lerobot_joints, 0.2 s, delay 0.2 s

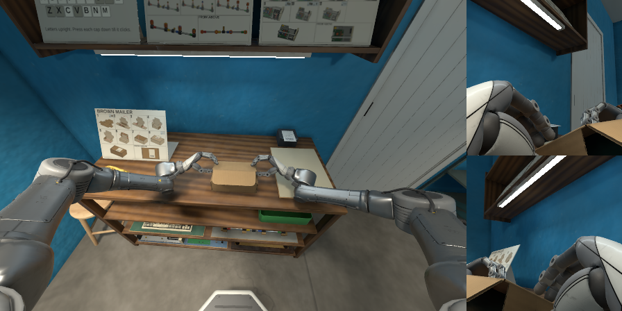R joints 45 50 -83 85 46 36 53, 653 -103 931, 5 88 -47, 71 29 64, 26, tips 15 30 134, 25 72 135, 7 73 136, -11 73 132. L joints 59 48 -104 77 54 51 55, 665 103 932, -5 -88 -47, -67 38 -64, 25, tips 15 -30 134, 25 -70 135, 7 -72 136, -11 -71 132. Torso joints 802. Base. Head 1 43. Camera 138 1 1506, 73 1 -69, 1 -100 0
{"right_j1.pos": 45.2, "right_j2.pos": 50.4, "right_j3.pos": -82.7, "right_j4.pos": 85.5, "right_j5.pos": 46.2, "right_j6.pos": 35.9, "right_j7.pos": 52.7, "right_grip.pos": 25, "right_thumb_x.pos": 15.1, "right_thumb_y.pos": 29.7, "right_thumb_z.pos": 134.0, "right_index_x.pos": 24.9, "right_index_y.pos": 71.9, "right_index_z.pos": 135.3, "right_middle_x.pos": 6.9, "right_middle_y.pos": 72.6, "right_middle_z.pos": 135.6, "right_ring_x.pos": -11.4, "right_ring_y.pos": 73.2, "right_ring_z.pos": 131.9, "left_j1.pos": 59.5, "left_j2.pos": 47.6, "left_j3.pos": -104.3, "left_j4.pos": 77.2, "left_j5.pos": 53.8, "left_j6.pos": 50.8, "left_j7.pos": 55.2, "left_grip.pos": 24, "left_thumb_x.pos": 15.1, "left_thumb_y.pos": -29.6, "left_thumb_z.pos": 134.4, "left_index_x.pos": 25.1, "left_index_y.pos": -70.3, "left_index_z.pos": 135.0, "left_middle_x.pos": 6.8, "left_middle_y.pos": -71.7, "left_middle_z.pos": 135.9, "left_ring_x.pos": -11.2, "left_ring_y.pos": -71.4, "left_ring_z.pos": 132.3, "t1.pos": 802.1, "forward.pos": 0.0, "left.pos": 0.0, "turn_left.pos": 0.0, "pan.pos": 0.6, "tilt.pos": 43.1}

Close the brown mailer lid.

{"right_j1.pos": 47.2, "right_j2.pos": 57.4, "right_j3.pos": -84.9, "right_j4.pos": 85.9, "right_j5.pos": 43.7, "right_j6.pos": 40.8, "right_j7.pos": 59.0, "right_grip.pos": 28, "right_thumb_x.pos": 14.3, "right_thumb_y.pos": 27.8, "right_thumb_z.pos": 133.8, "right_index_x.pos": 24.9, "right_index_y.pos": 73.3, "right_index_z.pos": 135.4, "right_middle_x.pos": 6.8, "right_middle_y.pos": 73.9, "right_middle_z.pos": 135.0, "right_ring_x.pos": -11.6, "right_ring_y.pos": 73.9, "right_ring_z.pos": 131.1, "left_j1.pos": 61.2, "left_j2.pos": 53.1, "left_j3.pos": -106.1, "left_j4.pos": 75.8, "left_j5.pos": 50.2, "left_j6.pos": 55.7, "left_j7.pos": 61.8, "left_grip.pos": 26, "left_thumb_x.pos": 15.3, "left_thumb_y.pos": -28.6, "left_thumb_z.pos": 134.3, "left_index_x.pos": 25.1, "left_index_y.pos": -72.8, "left_index_z.pos": 135.0, "left_middle_x.pos": 6.8, "left_middle_y.pos": -72.9, "left_middle_z.pos": 134.9, "left_ring_x.pos": -11.3, "left_ring_y.pos": -73.3, "left_ring_z.pos": 131.7, "t1.pos": 802.1, "forward.pos": 0.0, "left.pos": -0.1, "turn_left.pos": 0.0, "pan.pos": 0.5, "tilt.pos": 43.2}
